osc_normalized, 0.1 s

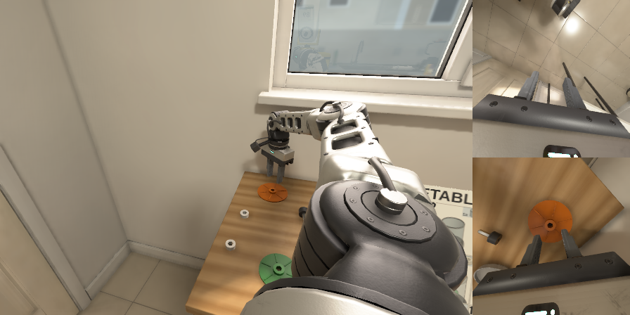R 268 -725 861, 0 0 -100, 88 -47 0, 40. L 350 250 1067, 0 0 -100, -50 87 0, 49. Base. Head -62 29. Camera 83 -80 1306, 41 -77 -49, -88 -47 0

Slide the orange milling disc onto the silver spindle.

[0.002, 0.008, -0.057, 0.001, 0.000, 0.014, 0.27, 0.000, 0.000, 0.000, 0.000, 0.000, 0.000, 0.11, 0.000, 0.000, 0.000, 0.000, 0.000]
